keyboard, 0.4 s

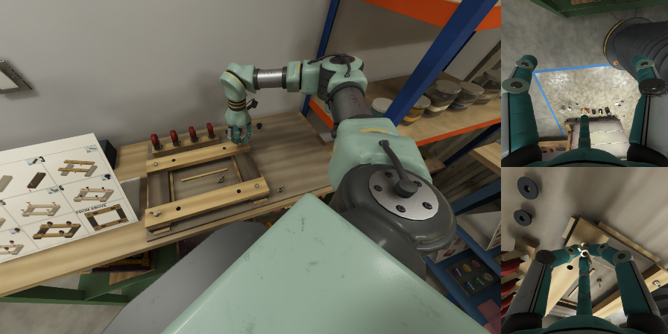R -43 509 537, 0 100 0, 32 0 -95, 12, tips 0 -14 147, 13 8 147, -11 6 147. L -509 317 -104, 0 100 0, 74 0 68, 142, tips 0 82 147, 71 -41 147, -71 -41 147. Base. Head -42 52. Camera 599, 0 79 61, 100 0 0

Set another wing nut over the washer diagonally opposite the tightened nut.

R> f5 x12
